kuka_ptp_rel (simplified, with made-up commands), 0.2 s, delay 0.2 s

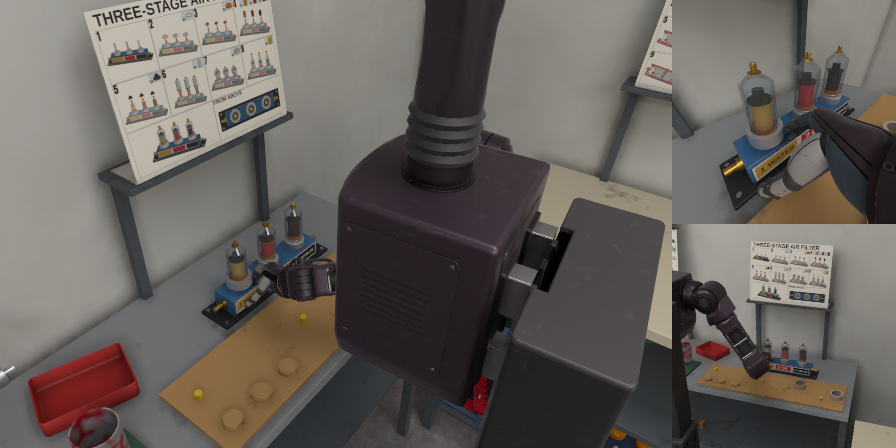R joints 5 31 -34 91 -24 -52 132, 499 -224 72, 61 30 -74, 45 -89 0, 70, tips 13 -1 105, 19 83 105, 5 78 105, -8 34 56, -18 33 50. Torso joints 851. Base. Camera -91 410 852, 42 -70 -58, -85 -53 2

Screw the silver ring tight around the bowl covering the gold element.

PTP_REL {A1 0.77, A2 -1.96, A3 -0.72, A4 -0.66, A5 -1.09, A6 -1.02, A7 -0.14}
GRIP(65.1)
SET_index({index_x -0.3, index_y -1.2, index_z -0.2})
